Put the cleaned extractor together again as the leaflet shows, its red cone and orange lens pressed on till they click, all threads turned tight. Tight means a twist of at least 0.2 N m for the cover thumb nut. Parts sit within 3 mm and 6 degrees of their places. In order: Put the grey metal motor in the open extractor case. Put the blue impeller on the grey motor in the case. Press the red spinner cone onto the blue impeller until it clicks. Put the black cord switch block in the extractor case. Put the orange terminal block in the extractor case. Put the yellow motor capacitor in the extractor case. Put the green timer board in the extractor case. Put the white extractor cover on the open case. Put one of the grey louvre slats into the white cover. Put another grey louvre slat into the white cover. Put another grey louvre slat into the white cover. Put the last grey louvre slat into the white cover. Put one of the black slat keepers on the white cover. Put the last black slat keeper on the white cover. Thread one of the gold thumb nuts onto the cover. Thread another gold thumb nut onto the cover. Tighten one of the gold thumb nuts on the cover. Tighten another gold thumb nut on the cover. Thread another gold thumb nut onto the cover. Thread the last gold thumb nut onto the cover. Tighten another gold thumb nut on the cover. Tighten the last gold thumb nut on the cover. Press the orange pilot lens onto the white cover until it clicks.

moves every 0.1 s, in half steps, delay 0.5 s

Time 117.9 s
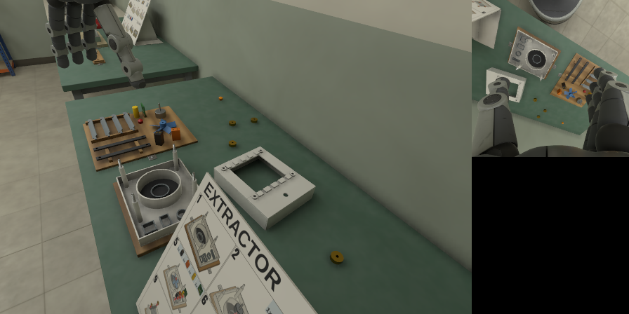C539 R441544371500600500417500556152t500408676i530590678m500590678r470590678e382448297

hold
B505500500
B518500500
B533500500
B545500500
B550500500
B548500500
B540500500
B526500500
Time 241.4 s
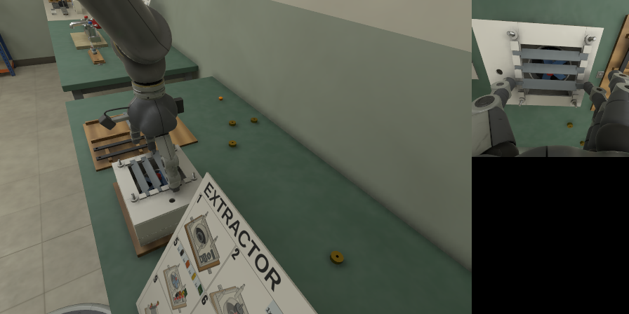C539 R462600367499600501448499585134t500419676i530611667m500576678r470613667e423454318

R500506500
hold
hold
R500500500t500502501m500496501r500503498
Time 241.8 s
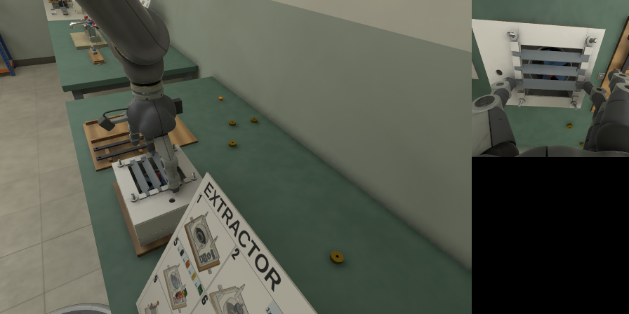C539 R462600367500600500447500585134t500419676i530611667m500576678r470613667e423454318

R500498500t500501500m500499500r500501499
Rt500499500m500501500r500500501
R500492500t500498500m500502500r500499501
R498474502t500496500m500503500
R493456509t500495500m500504500
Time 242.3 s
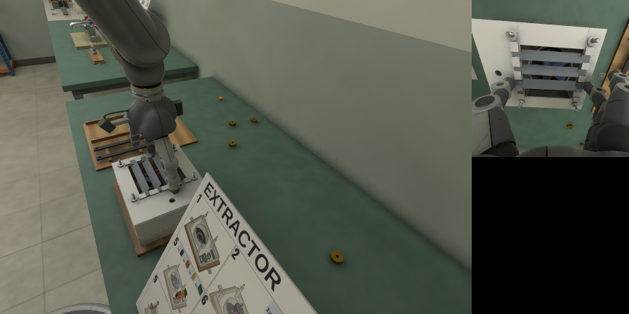C539 R462601367500600501447500585134t500419676i530611667m500576678r470613667e423454319

R476458536i500507495m500507500r500505496
R459472566i500510493r500508493
R451492586t500499500i500511492
R447506589i500508494r500507494
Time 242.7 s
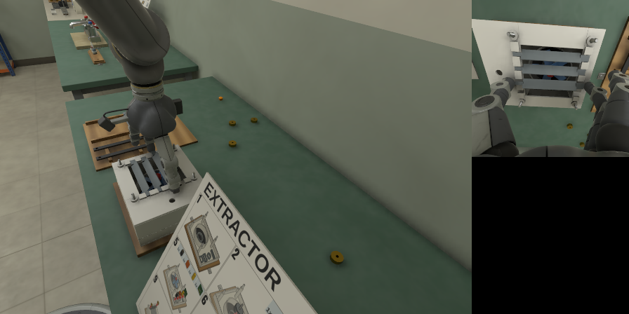C539 R462600367500600500447500585138t500417676i530611667m500578678r470614666e423454318

R447512587r500505496
R447512587i500502498r500504497
R447512589
R445510589502500502500i500501499
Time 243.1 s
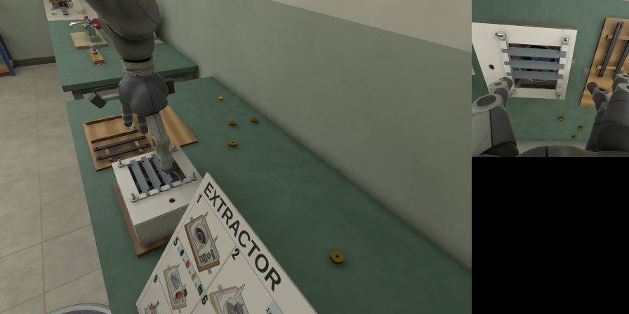C539 R455592377501600500447500585150t500413676i530618662m500586678r470618663e418452318

R445510589i500503497
R445512587502500500500
R445512589
R447510589502500500500
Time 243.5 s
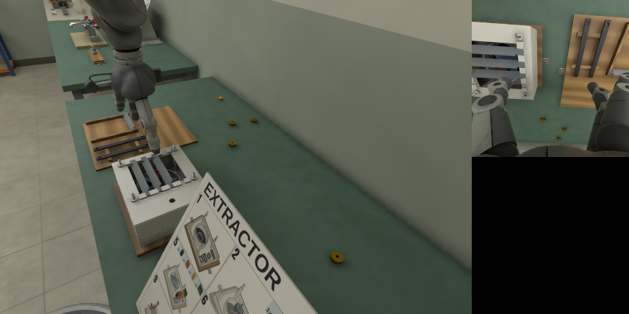C539 R444595396500600500447500585150t500412676i530623659m500586678r470625657e417456329

R447510589
R447512587
R445512587i500504496
R447516583
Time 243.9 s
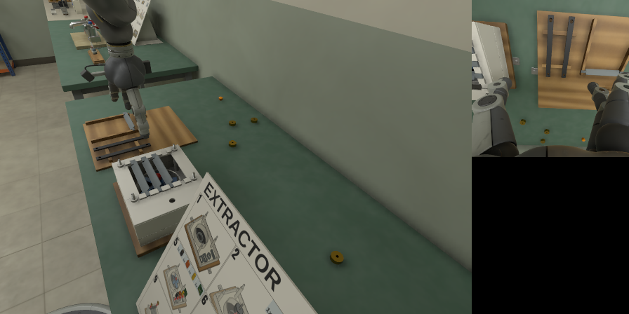C539 R432597416500600500447500585151t500412676i530622659m500586678r470625657e416462342

R459534564504500500500
R474550544
R490548521
R497536506
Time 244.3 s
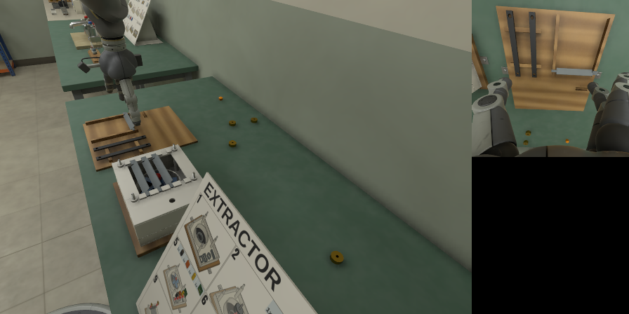C539 R420600436500600500448500585151t500412676i530622659m500586678r470625657e412471354

R500522500
R500510498
R502504498
R502502498
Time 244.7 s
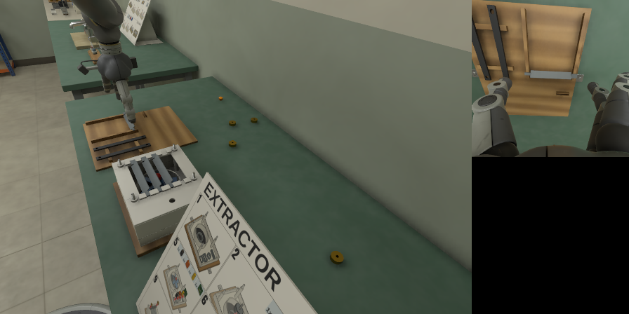C539 R412608448499600501448499585150t500412676i530622659m500586678r470625657e409482365

R500502500
hold
R502500500
hold
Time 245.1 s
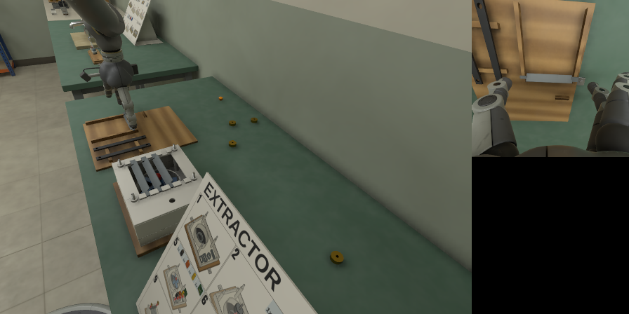C539 R411612449499600501447499585150t500412676i530622659m500586678r470625657e409485368

hold
hold
hold
hold
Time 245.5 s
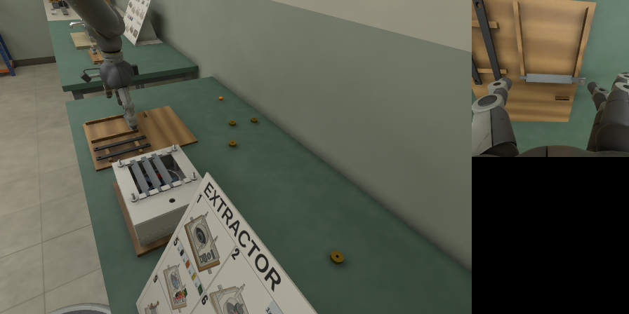C539 R412613449499600502447498585150t500412676i530622659m500586678r470625657e409486368

R500514498
R500528498
R498536500498500500500
R498532502
R498520500
hold
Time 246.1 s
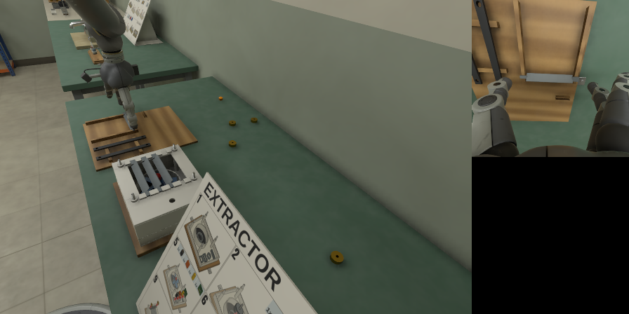C539 R412613449499600502447498585150t500412676i530622659m500586678r470625657e409486368

hold
Rt500504500i500503498m500496500
Rt500505500m500495500
Rt500505500m500495500
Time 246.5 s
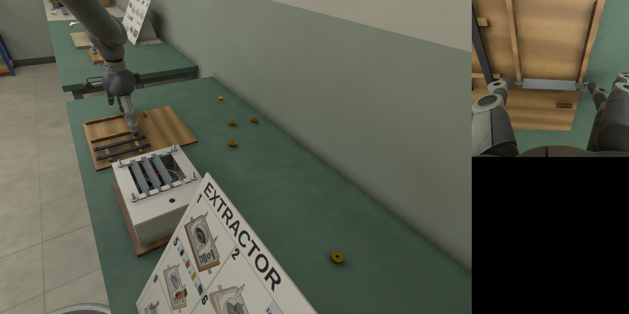C539 R412620449499600500448499585150t500412676i530622659m500586678r470625657e409490370

Rt500503500m500495500
Rt500503500m500495500
Rm500495500
Rm500499500
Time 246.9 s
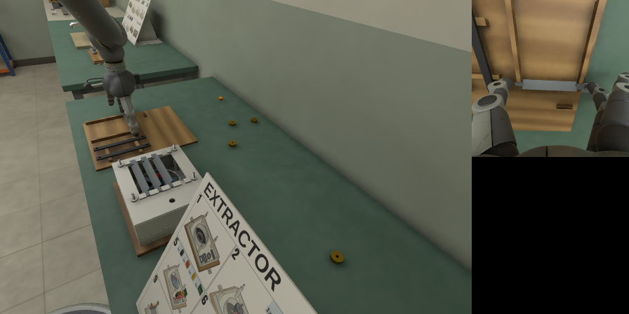C539 R412620449499600501447499585146t500414676i530623658m500584678r470625657e409490370

Rt500501501i500498502m500496501r500499501
R500496500i500494505r500496503
R500480500t500503501i500493506m500494501r500494505
R500458500i500492506
R502430496i500492506r500493506
R509412489i500493505r500493505
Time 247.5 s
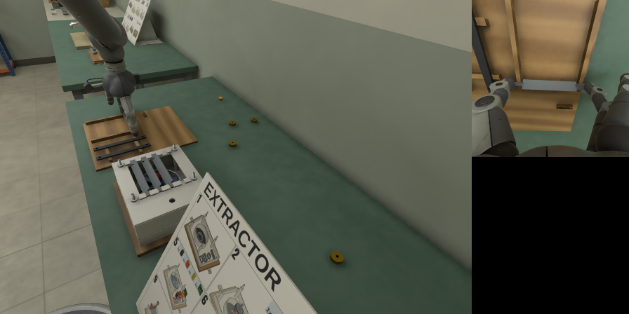C539 R412620449499600501447499585136t500418676i530625657m500577678r470625657e409490370

R526418464r500495503
R544438438i500497502r500499500
R558464421r500497502
R563482412
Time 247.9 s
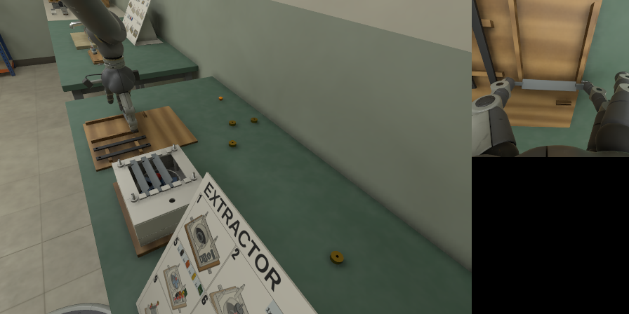C539 R412617449499600501448499585135t500418676i530619662m500576678r470620661e409487369

R564492408
R563492408
R565494408
R565494410
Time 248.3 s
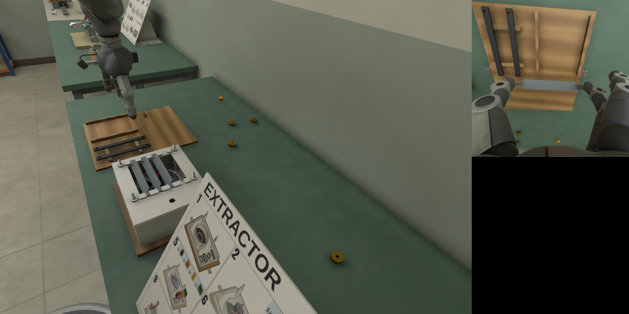C539 R417599441500600501447499585134t500418676i530612667m500576678r470613666e410475359

R563492410
R563492410e507474450
R565492410498502500500
R565494410
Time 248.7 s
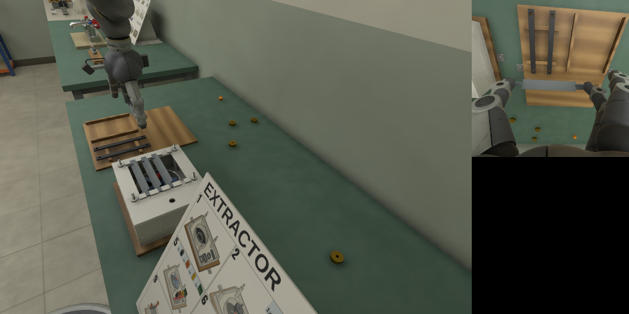C539 R431596422499600502447498585134t500418676i530611667m500576678r470610668e416465345

R565494410
R563492410
R561496412
R556504421
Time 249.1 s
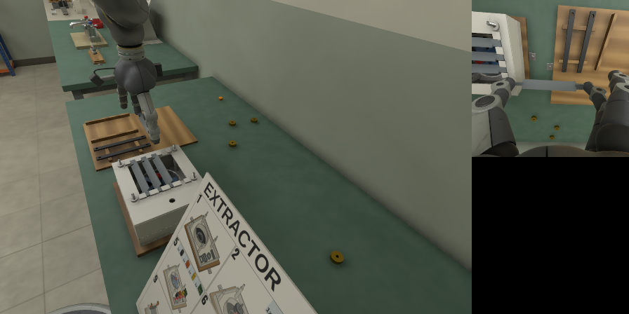C539 R445595402499600502447498585134t500418676i530611667m500576678r470610668e419459333

R537520449
R514534479
R502530496
R500518500
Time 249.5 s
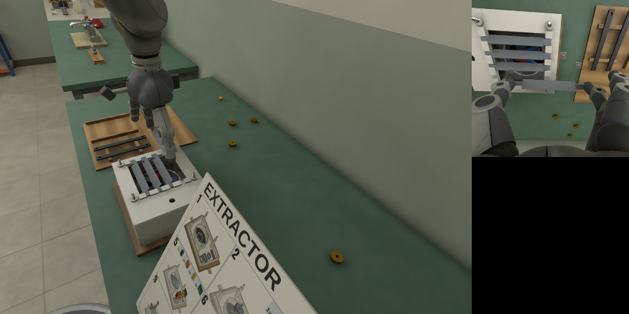C539 R459593382499600501448499585134t500418676i530611667m500576678r470610668e421455322

R500506498
hold
R500502500
hold
